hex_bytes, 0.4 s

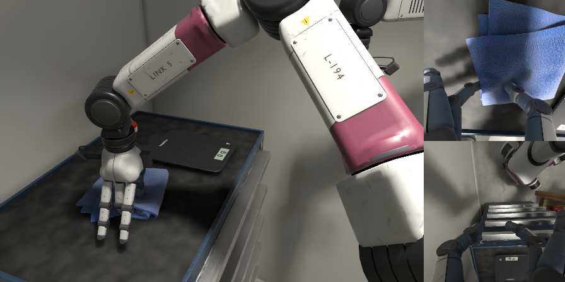R 308 312 709, 0 100 0, -32 0 -95, 40, tips 0 -30 145, 23 102 129, 0 28 146, -23 102 129. L -166 435 528, 2 99 10, 17 -10 98, 35, tips 0 28 144, 23 -98 133, 0 -25 146, -23 -102 130. Camera 1425, 0 48 88, 100 0 0

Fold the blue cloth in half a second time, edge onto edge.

800800800800800800ADF8008008008008008008008008008008008007F98458087B87EF7FDEDC80079F7ED8008818698008747E580085A84F
